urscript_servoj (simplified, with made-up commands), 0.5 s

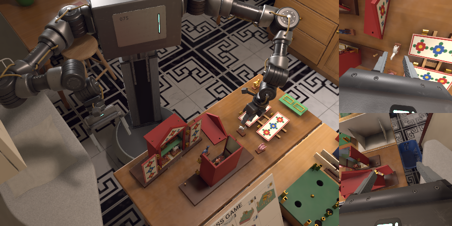R joints 86 45 -76 134 -81 -35 -28, 542 -205 341, 66 24 -71, 34 -94 0, 110. L joints 79 63 -107 97 -54 4 143, 459 409 100, 3 -27 -96, -34 90 -27, 42. Torso joints 822. Base. Camera 1151 -151 1314, -56 15 -82, 27 96 -1
right: servoj([1.5088, 0.7913, -1.3257, 2.3301, -1.4075, -0.6124, -0.4873])
right: rq_move(0)
left: servoj([1.3855, 1.0955, -1.8755, 1.6967, -0.9377, 0.0747, 2.4956])
left: rq_move(157)
set_torso([0.822])
set_base([0.000, 0.000, 0.0000])

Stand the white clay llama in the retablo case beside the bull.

right: servoj([1.5044, 0.7919, -1.3262, 2.3287, -1.4044, -0.6163, -0.4913])
left: servoj([1.3374, 1.0509, -1.9094, 1.6554, -0.8612, 0.0542, 2.5008])
set_torso([0.823])
set_base([0.000, 0.000, -0.0001])
